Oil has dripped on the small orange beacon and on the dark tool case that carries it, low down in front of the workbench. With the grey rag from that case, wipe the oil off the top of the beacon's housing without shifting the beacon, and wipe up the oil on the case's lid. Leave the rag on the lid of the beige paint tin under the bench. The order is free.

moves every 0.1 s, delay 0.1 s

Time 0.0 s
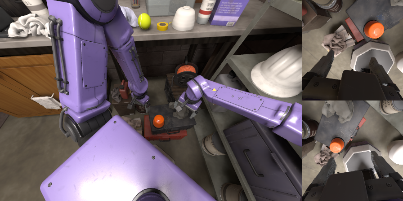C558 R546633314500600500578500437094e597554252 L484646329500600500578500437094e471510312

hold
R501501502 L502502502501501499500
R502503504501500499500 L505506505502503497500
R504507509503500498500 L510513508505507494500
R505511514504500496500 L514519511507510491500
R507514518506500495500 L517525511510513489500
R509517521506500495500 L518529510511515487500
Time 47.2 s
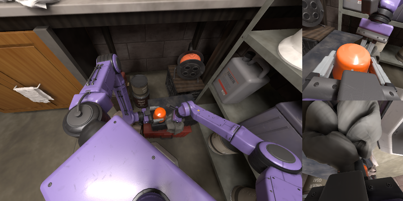C558 R531676320463593506476497403014e595591254 L517664328594522524525500403086e451577350

R493499488494515501500
R493499490495512501500
R495500493496509501500
R497500496
hold
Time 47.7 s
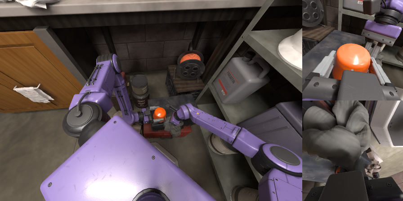C558 R529675316463593506461490409014e596591252 L517664328594522524525500403086e451577350

hold
hold
hold
hold
hold
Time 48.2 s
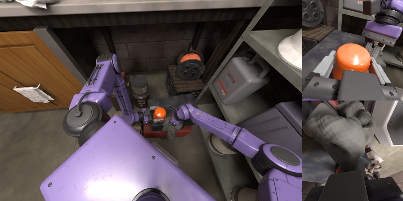C558 R528675316463593505460489409014e597591252 L517664328594522524525500403086e451577350

hold
hold
hold
hold
hold
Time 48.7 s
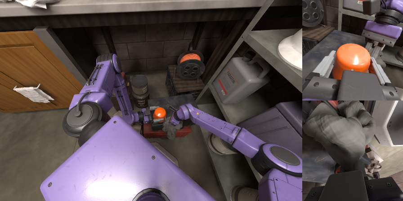C558 R528675316463593505460489409014e596591252 L517664328594522524525500403086e451577350

hold
hold
R500502501501499500500
R501503502501498500500
R503505504502495500500
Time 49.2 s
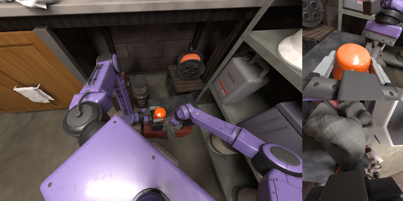C558 R528676316463593506460490409014e596591252 L517664328594522524525500403086e451577350

R505506507503493499500
R506507510504490499500
R507506514506487499500
R507504517507483499500
R506503520508481499500
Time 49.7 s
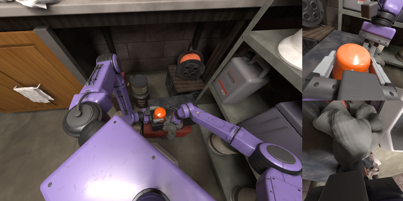C558 R531677320463593505473495404014e595592253 L517664328594522524525500403086e451577350

R505502522509479499500
R503501524510477499500
R501500525510476499500
R498500526510475499500
R496501525510475498500
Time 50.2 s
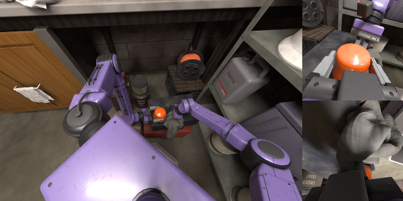C558 R532678327463593505499505400014e590593256 L517664328594522525525500403086e451577350

R493501525510476498500
R491501524511476499500
R489501522510477499500
R489501519509479499500
R489501515507483499500
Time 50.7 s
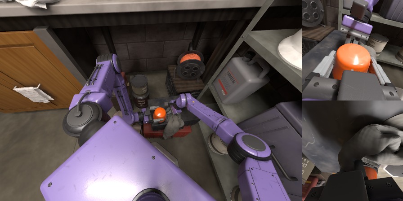C558 R530678336463593505529517406014e581594262 L517664328594522525525500403086e451577350

R491501510505489500500
R494501505503494500500
R497501502
hold
hold
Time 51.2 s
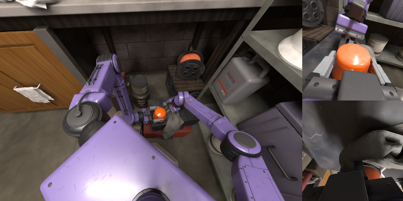C558 R528678340464593505540521411014e575595264 L517664328594522525525500403086e451577350

hold
hold
hold
hold
hold
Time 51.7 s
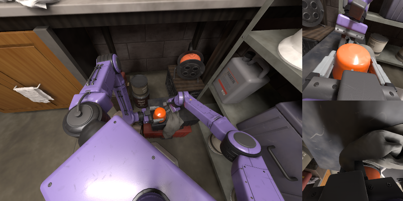C558 R528678340464593506541521411014e575595264 L517664328594522525525500403086e451577350

hold
hold
hold
hold
hold
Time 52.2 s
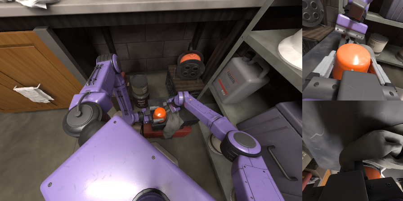C558 R528678340464593506541521411014e575595264 L517664328594522525525500403086e451577350

hold
hold
hold
hold
hold
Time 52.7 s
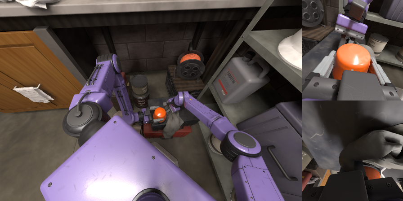C558 R528678340464593506541521411014e575595264 L517664328594522525525500403086e451577350

hold
hold
hold
hold
hold
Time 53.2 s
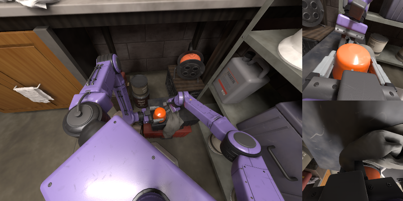C558 R528678340464593506541521411014e575595264 L517664328594522525525500403086e451577350

hold
hold
hold
hold
hold
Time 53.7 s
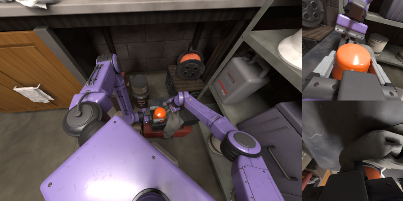C558 R528678340464593506541521411014e575595264 L517664328594522525525500403086e451577350

hold
hold
hold
hold
hold
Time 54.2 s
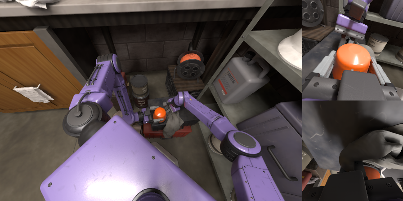C558 R528678340464593506541521411014e575595264 L517664328594522525525500403086e451577350

hold
hold
hold
hold
hold
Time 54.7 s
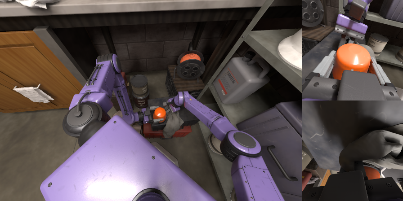C558 R528678340464593506541521411014e575595264 L517664328594522525525500403086e451577350

hold
hold
hold
hold
hold
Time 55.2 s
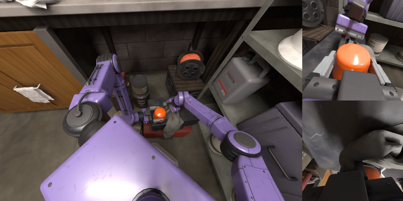C558 R528678340464593506541521411014e575595264 L517664328594522525525500403086e451577350

hold
hold
hold
hold
hold
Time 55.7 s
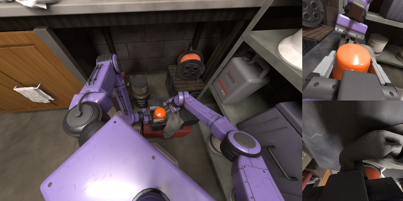C558 R528678340464593506541521411014e575595264 L517664328594522525525500403086e451577350

hold
hold
hold
hold
hold
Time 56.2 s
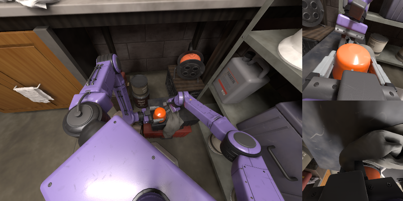C558 R528678340464593506541521411014e575595264 L517664328594522525525500403086e451577350

hold
hold
hold
hold
hold
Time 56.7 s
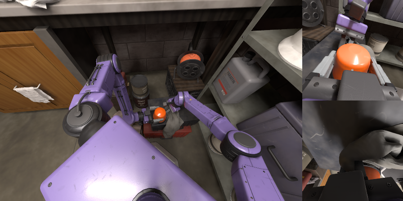C558 R528678340464593506541521411014e575595264 L517664328594522525525500403086e451577350

hold
hold
hold
hold
hold
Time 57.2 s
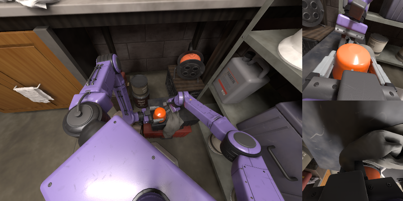C558 R528678340464593506541521411014e575595264 L517664328594522525525500403086e451577350

hold
hold
hold
hold
hold
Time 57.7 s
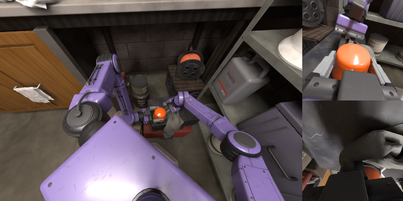C558 R528678340464593506541521411014e575595264 L517664328594522525525500403086e451577350

hold
hold
hold
hold
hold
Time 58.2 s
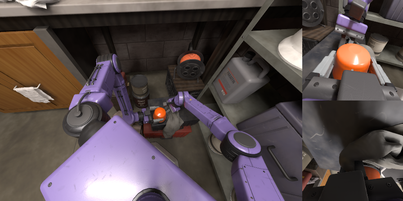C558 R528678340464593506541521411014e575595264 L517664328594522525525500403086e451577350

hold
hold
hold
hold
R501498505
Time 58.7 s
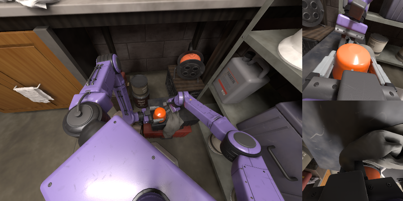C558 R528678340464593506541521411014e575595264 L517664328594522525525500403086e451577350

R503494510
R508487518
R513480524
R519471527
R524463527
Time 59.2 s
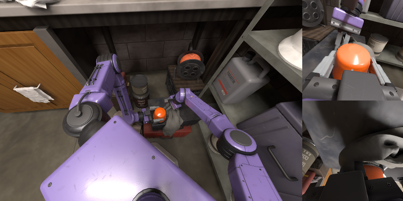C558 R531672346463593506540521411014e570593266 L517664327594522525525500403086e451577350

R528456525501499499500
R531451522
R532451517503498496500
R532453513504498492500
R532458508507496487500
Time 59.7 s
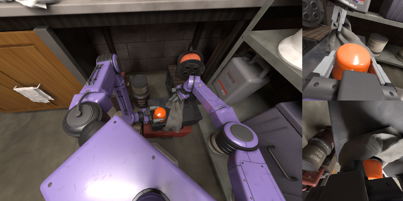C558 R541657354465594507542522412013e568586269 L517664327594522525525500403086e451577350

R531462504509496483500
R530465501510495480500
R529466500511495479500
R528467499511494479500
R526470499510494480500
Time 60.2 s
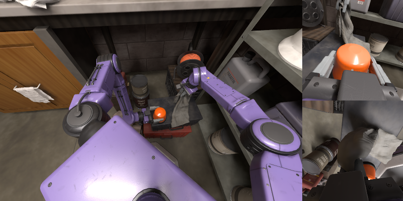C558 R553642355487598517551521417013e580573267 L517664328594522524525500403086e451577350

R521475499509495483500
R516480500506497487500
R510487500504498492500
hold
hold
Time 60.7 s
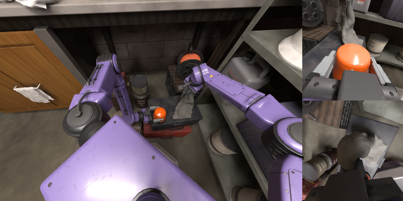C558 R560634355505596527559519421013e585563264 L517664328594522524525500403086e451577350

hold
hold
hold
hold
hold
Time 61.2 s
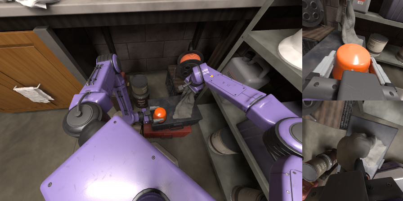C558 R560633355505596527559519422013e585562263 L517664327594522524525500403086e451577350

hold
R500506498500499499500
R499514495
R498525492500498499500
R497534489
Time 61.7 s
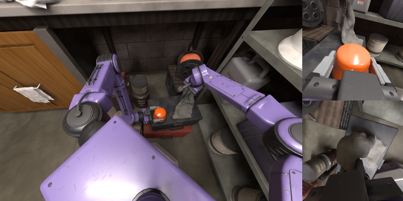C558 R560636354506596527560518422013e586562263 L517664327594522524525500403086e451577350

R496542486500497500500
R495547484500497500500
R495548483500497500500
R495548484500497499500
R495546485
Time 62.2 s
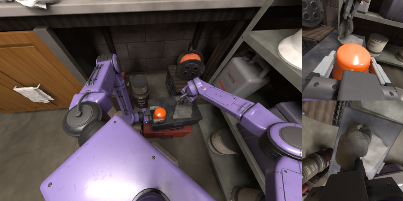C558 R559652349505596527562518424013e588569262 L517664327594522524525500403086e451577350

R495542487500498500500
R495537490500498500500
R496531492
R496525494
R497518496
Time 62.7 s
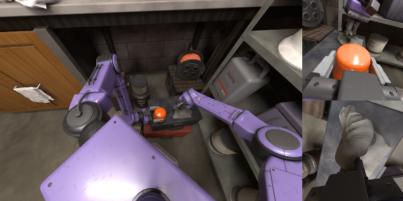C558 R557667345505596527563518425013e588577262 L517664327594522524525500403086e451577350

R498511497
hold
hold
R500501500
hold
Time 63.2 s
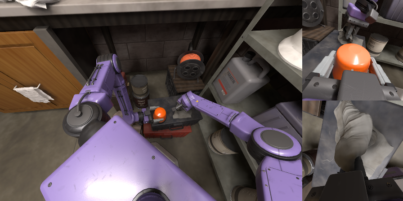C558 R556671344505596527564518425013e587580262 L517664328594522524525500403086e451577350

hold
R500500500500500500540 L500500500500500500510
R500500500500500500540
R500500500500500500527
hold
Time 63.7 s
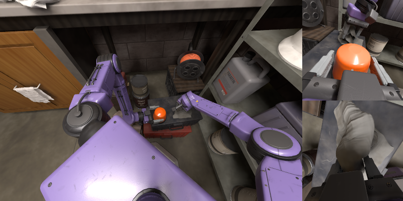C558 R556671344505596527564518425053e587580262 L517664328594522524525500403094e451577350

hold
hold
hold
Le485501499
Le473504497
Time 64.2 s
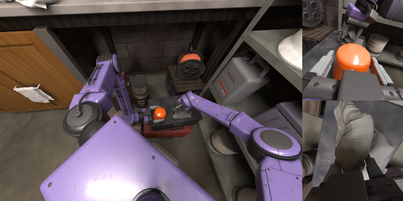C558 R556671344505596527564518425060e587580262 L517664327594522524525500403094e451577350

Le463508494
Le460509492
R500497499 L500495500e464504492
R499491497 L500488500e471495494
R499482495 L500479500
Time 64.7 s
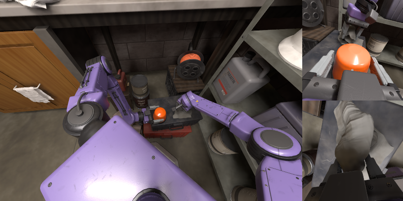C558 R556670344505596527564518425060e587579262 L517663327594522525525500403094e437579348

R499473492 L501469500500500501500
R499465489 L503464501499499503500
R498460486 L505462502498497506500
R499458480498499500500 L508467505496495509500
R500460473497497499500 L512475507494493513500
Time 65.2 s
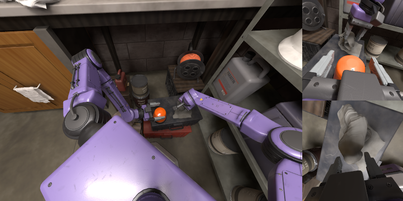C558 R556659340505596528564518425060e591572260 L518652328593526526527500404094e430571346

R501463463495494499500 L517485512493491517500
R502467453494492499500 L521494516492490519500
R504469446493490499500 L524498519492489521500
R504471441492490498500 L525497518492489521500
R505472439491489498500 L524492514491489521500
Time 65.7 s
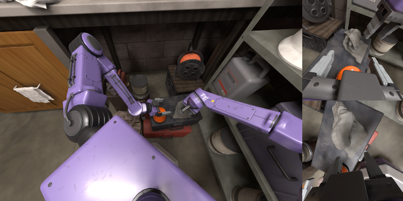C558 R556646325504597522570513430060e600559253 L525647334581549533538498408094e437556347

R505473437491489498500 L521488508490488520500e550448487
R505473439491489498500 L515487501489487519500e545449482
R505475441491490498500 L509488495488486518500e540453478
R504478449492491498500 L509493494487485517500e540461478
R503483459493493499500 L514500498487484516500
